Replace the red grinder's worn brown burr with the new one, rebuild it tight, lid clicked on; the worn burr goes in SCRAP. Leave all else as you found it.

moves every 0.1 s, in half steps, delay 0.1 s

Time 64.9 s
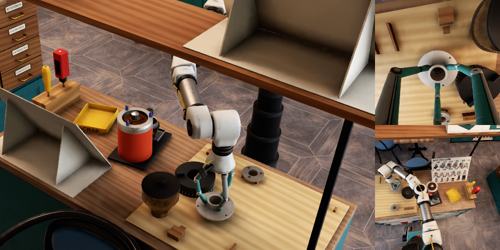C536 R536779530500600500470500595044t500472698i525515699m475515699e511696615

hold
hold
R502500501t500517496i477486492m524486492
Rt500506499i492495498m508495498
Rt500499500i501500500m499500500
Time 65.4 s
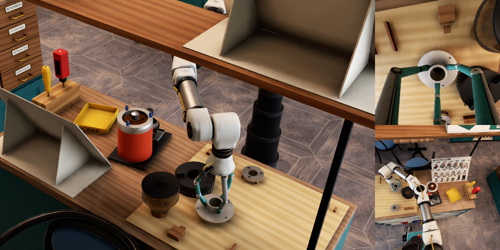C536 R536780530500600500470500595045t500472699i525515699m474515699e511696615

Rt500499500i501501500m499501500
Rt500499500i501501500m499501500
Rt500498500i502501500m499501500
Rt500494500i505503500m495503500
Rt500493500i506503500m494503500
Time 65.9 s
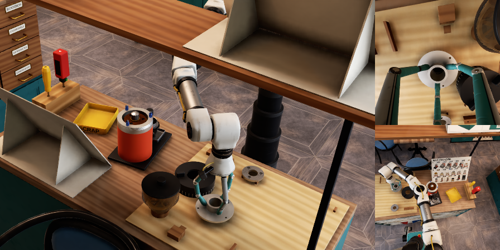C536 R536780530500600500470500595054t500467699i529517699m471517699e511696615

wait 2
Rt500499501
hold
R502494501
R502474501
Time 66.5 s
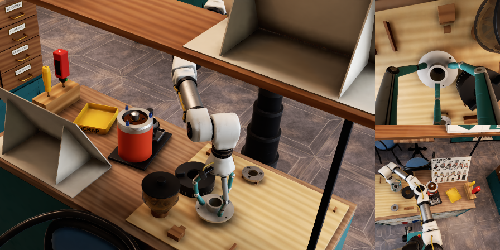C536 R536780530500600500470500595064t500462700i533519699m467519699e511696615

R501450503500504500500
R493422512500514500500
R481406527500528500500
R459400548500552500500
